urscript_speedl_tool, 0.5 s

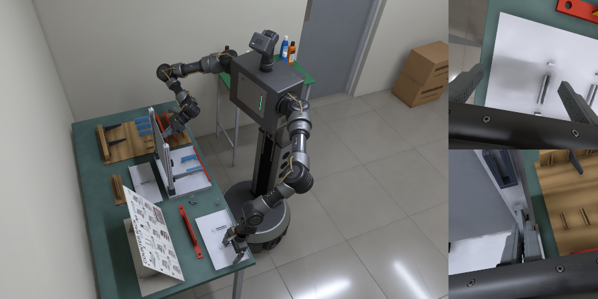R -291 1393 1464, -71 64 -29, -38 1 93, 5. L 70 1521 835, -29 96 -3, -37 -8 93, 110. Base. Camera 2428, 2 72 70, 100 -3 0

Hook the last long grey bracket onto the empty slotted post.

speedl(in_tool([0.002, -0.002, 0.014, -0.03, -0.01, -0.01]), a=5) # right
rq_move(254) # right
speedl(in_tool([0.000, 0.000, 0.000, 0.00, 0.00, 0.00]), a=5) # left
rq_move(1) # left
set_base([0.000, 0.000, 0.000])
